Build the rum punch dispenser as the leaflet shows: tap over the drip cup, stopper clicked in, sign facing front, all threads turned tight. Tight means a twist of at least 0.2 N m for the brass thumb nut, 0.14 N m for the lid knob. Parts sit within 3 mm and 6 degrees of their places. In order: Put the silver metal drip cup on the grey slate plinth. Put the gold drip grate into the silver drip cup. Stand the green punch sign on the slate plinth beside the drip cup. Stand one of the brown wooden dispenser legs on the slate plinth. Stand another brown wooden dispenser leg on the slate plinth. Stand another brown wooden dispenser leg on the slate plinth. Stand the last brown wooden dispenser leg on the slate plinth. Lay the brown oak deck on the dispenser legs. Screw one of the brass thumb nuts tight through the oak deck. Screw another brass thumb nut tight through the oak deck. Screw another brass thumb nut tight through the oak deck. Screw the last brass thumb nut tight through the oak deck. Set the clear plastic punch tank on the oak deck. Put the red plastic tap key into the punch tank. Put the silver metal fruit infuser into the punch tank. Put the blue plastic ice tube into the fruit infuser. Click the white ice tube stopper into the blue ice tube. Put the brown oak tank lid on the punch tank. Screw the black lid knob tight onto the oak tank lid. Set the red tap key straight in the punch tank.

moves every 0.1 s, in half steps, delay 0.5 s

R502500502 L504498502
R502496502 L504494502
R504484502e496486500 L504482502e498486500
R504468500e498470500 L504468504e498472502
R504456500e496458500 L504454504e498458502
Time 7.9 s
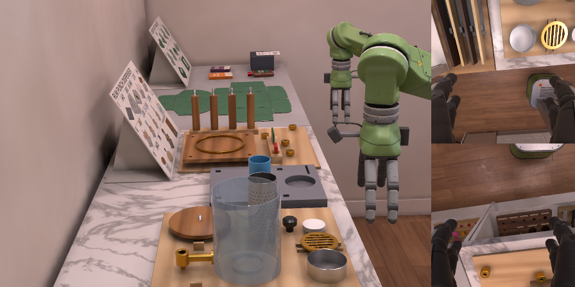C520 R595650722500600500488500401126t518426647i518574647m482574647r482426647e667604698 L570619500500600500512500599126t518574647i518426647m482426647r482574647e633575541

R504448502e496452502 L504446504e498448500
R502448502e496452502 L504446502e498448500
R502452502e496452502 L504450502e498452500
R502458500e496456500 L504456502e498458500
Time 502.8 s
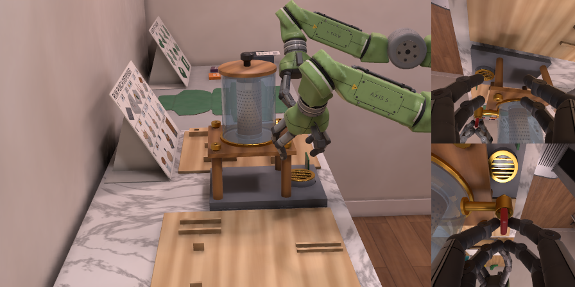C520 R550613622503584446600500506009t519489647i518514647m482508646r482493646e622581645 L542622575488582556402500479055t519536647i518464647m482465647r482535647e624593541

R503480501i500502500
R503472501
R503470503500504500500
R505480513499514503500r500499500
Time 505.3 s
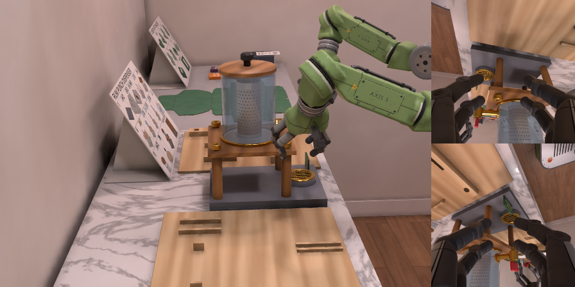C520 R567622669472582450587500451031t519477647i518524647m482523646r482476646e644592654 L542622575488582556402500479055t519536647i518465647m482465647r482535647e624593541

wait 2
Rt500494500i500506500m500506500r500494500 Lt500505500i500495500m500495500r500506500
Rt500489500i500511500m500512500r500489500 Lt500511500i500489500m500489500r500511500
Rt500484500i500516500m500516500r500484500 Lt500512500i500488500m500488500r500512500
Rt500483500i500518500m500518500r500482500
Rt500485500i500516500m500516500r500484500
Rr500490500 Lr500502500
hold
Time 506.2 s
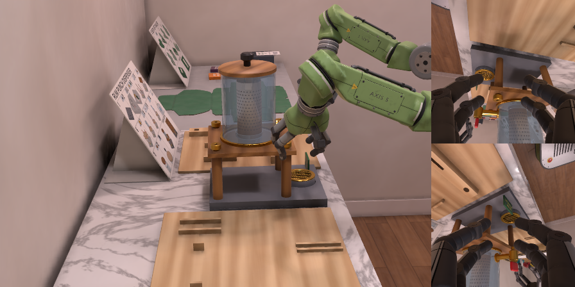C520 R567622668472582450587500451041t519471647i518528647m482528646r482472646e644592654 L542622575488582556402500479064t519540647i518460647m482460647r482540647e624593541

hold
hold
hold
hold
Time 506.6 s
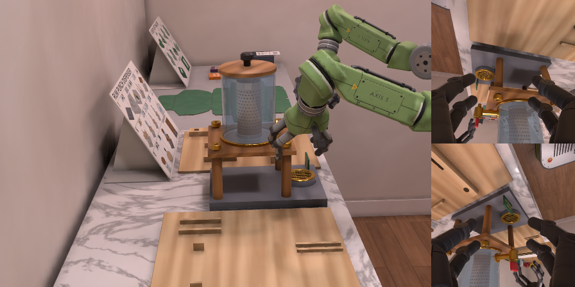C520 R567622668472582450587500451078t519453647i518547647m482547646r482453647e644592654 L542622575488582556402500479080t519548647i518452647m482452647r482548647e624593541

hold
hold
hold
hold
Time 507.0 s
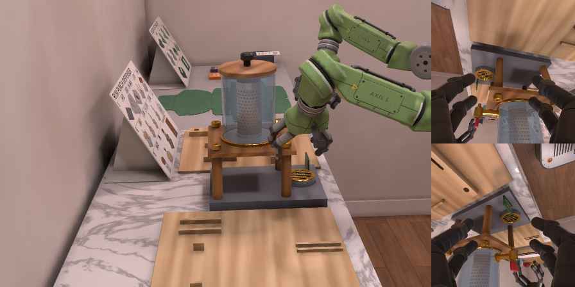C520 R567622668472582450587500451081t519451647i518548647m482548646r482452647e644592654 L542622575488582556402500479080t519548647i518452647m482452647r482548647e624593541

hold
hold
hold
hold
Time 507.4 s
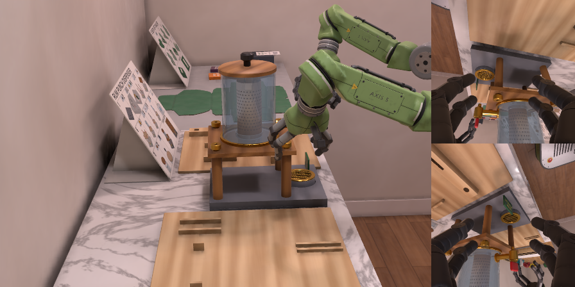C520 R567622668472582450587500451081t519451647i518548647m482548646r482452647e644592654 L542622575488582556402500479080t519548647i518452647m482452647r482548647e624593541

done
